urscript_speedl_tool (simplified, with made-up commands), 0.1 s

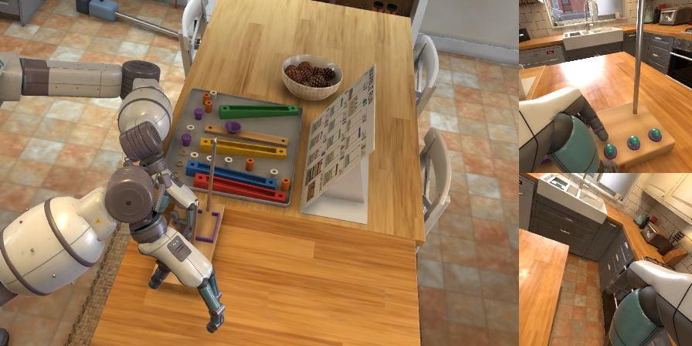R -12 1058 832, 0 100 0, 85 0 -52, 119, tips 21 -14 152, 30 130 154, 6 130 155. L -63 1295 1214, -6 91 -42, -99 0 16, 21, tips 21 -28 153, 23 -85 155, 9 -53 89. Base. Camera 1345, 8 65 75, 99 -12 0

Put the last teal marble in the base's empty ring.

right: speedl(in_tool([0.000, 0.000, 0.000, 0.00, 0.00, 0.00]), a=5)
right: rq_move(0)
right: set_thumb([0.000, 0.000, 0.000])
right: set_index([0.000, 0.000, 0.000])
right: set_middle([0.000, 0.000, 0.000])
left: speedl(in_tool([0.008, 0.001, -0.016, 0.00, 0.00, 0.00]), a=5)
left: rq_move(212)
left: set_thumb([0.000, 0.000, 0.000])
left: set_index([0.000, 0.000, 0.000])
left: set_middle([0.000, 0.000, 0.000])
set_base([0.000, 0.000, 0.00])
